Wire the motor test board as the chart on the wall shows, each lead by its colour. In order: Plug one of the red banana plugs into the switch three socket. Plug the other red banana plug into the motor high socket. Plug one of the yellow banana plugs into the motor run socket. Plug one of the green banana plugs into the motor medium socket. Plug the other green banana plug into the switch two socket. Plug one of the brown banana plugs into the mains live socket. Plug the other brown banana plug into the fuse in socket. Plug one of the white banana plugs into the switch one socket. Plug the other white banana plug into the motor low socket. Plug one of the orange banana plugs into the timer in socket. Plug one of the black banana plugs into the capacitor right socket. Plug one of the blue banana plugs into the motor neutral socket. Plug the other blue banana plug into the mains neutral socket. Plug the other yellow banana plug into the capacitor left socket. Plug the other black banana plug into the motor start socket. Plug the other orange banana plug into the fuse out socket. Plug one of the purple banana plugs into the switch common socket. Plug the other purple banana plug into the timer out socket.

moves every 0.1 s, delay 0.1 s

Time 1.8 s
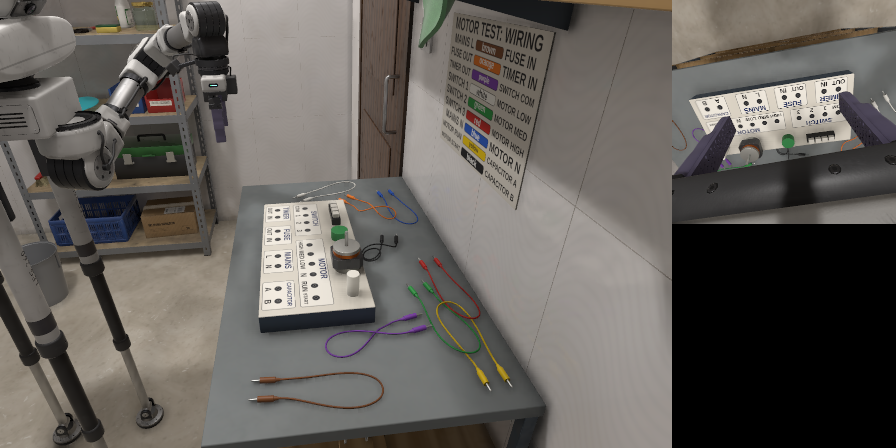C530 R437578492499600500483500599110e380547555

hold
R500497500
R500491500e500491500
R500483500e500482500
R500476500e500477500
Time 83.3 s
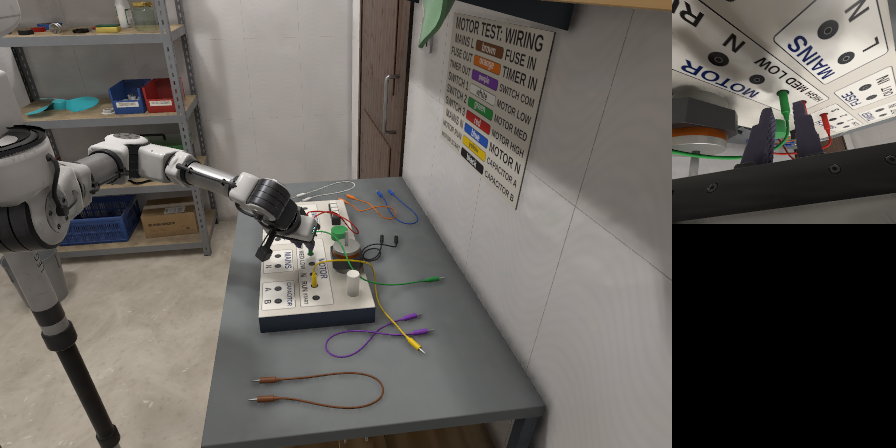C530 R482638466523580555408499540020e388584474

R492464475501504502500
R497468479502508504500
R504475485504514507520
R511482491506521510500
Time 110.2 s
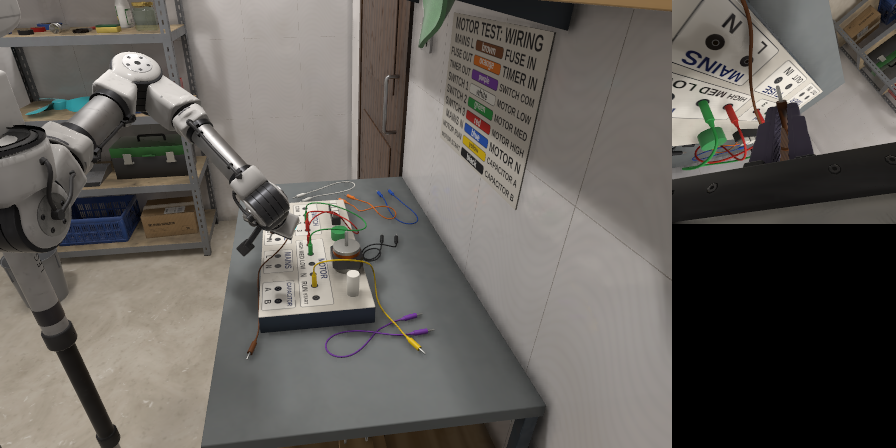C530 R463630473490567573411461524009e403543470

R496491508489525522500e471504503
R496493510489525522500e472509504
R496496511489526521500e475506502
R495498513489527520500e477508501
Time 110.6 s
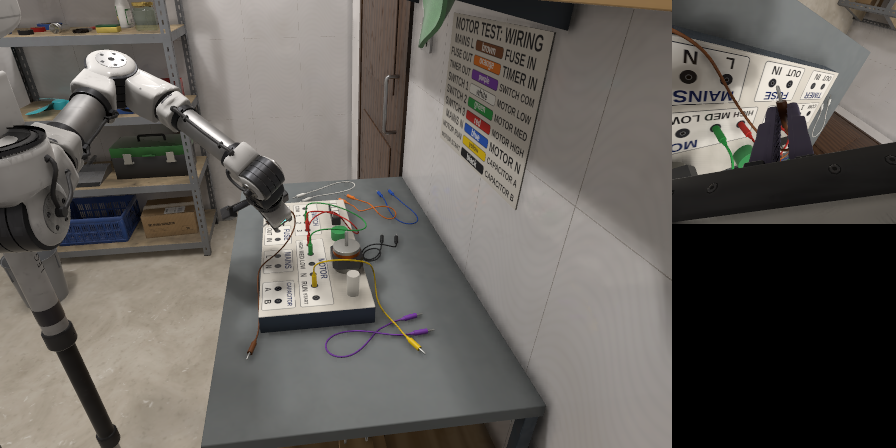C530 R462626476492576564443443560009e391543471

R496498514490528519500e478503500
R496499513490528518500e482496498
R497501512490529517500e487492496
R497504511490529516500e486503499
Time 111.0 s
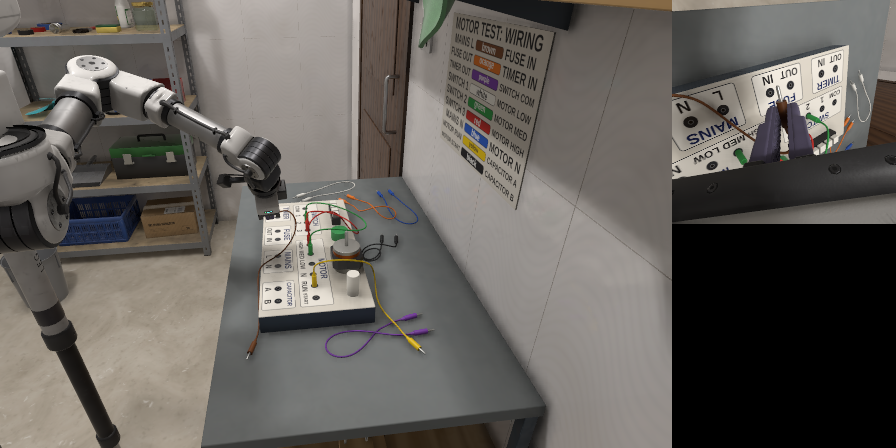C530 R460625482493584555489445583009e382544471

R497507510490530515500e484515502
R498509508490530515500
R499512507490531514500
R500514505490531513500
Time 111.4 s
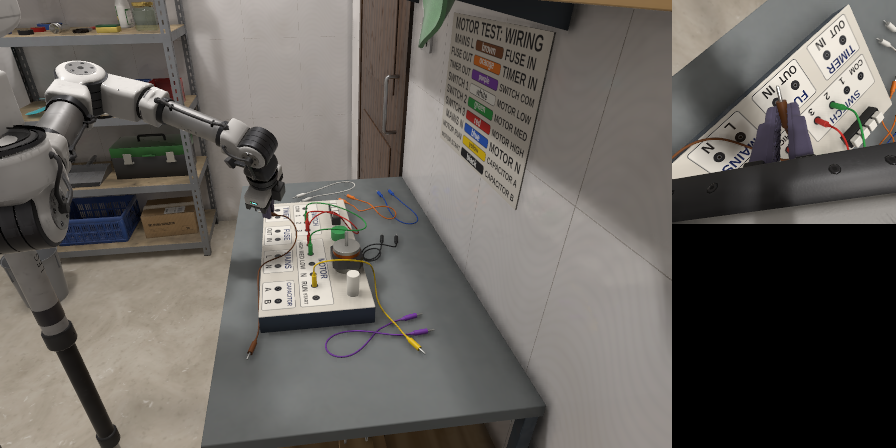C530 R459628486495590544537461584009e377547471

R500514505491532511500
R500514506491532510500e498503500
R500515505491532510500
R500515505491532509500
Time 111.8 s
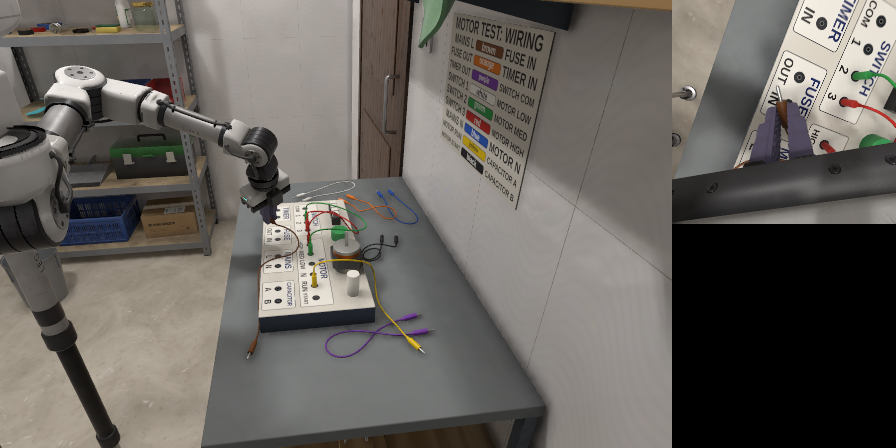C530 R459634488497595532577482561009e375549472

R500515504492530507500
R500515504493526506500
R500514502495520504500
R501514502496513502500e503507502
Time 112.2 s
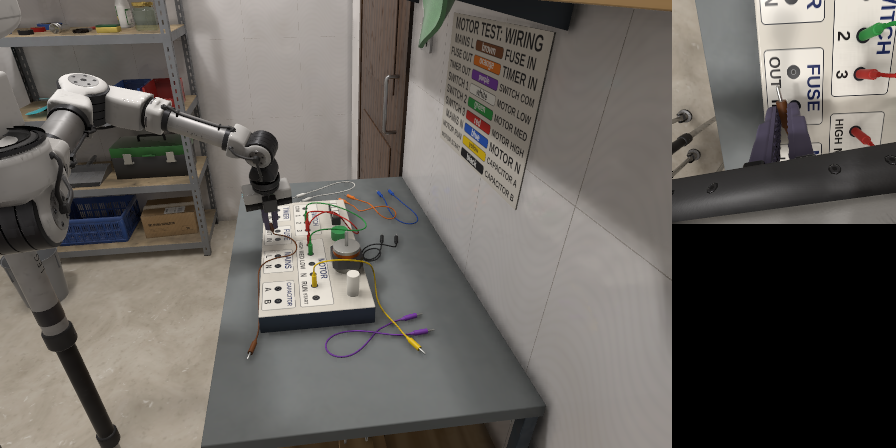C530 R459641490498598522597497524009e375554473

R500512501498507501500
R500510500
R500507499
R500504500
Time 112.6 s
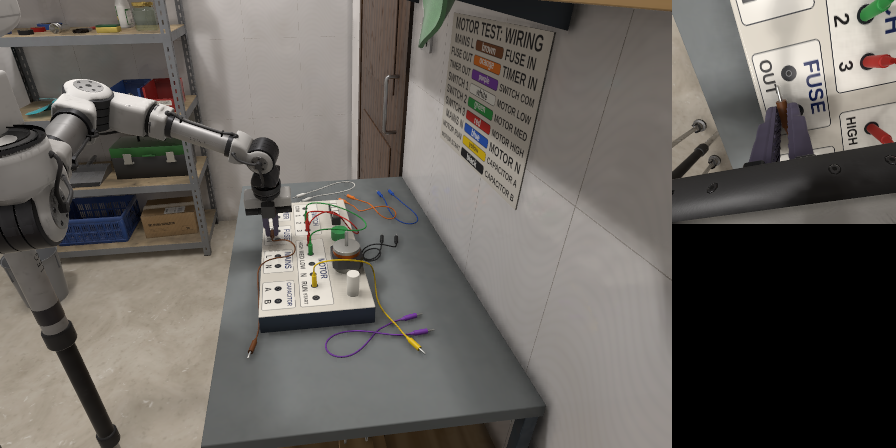C530 R459646491498598518599500511009e376556473

hold
R500501500
hold
hold
R500500500500500500511
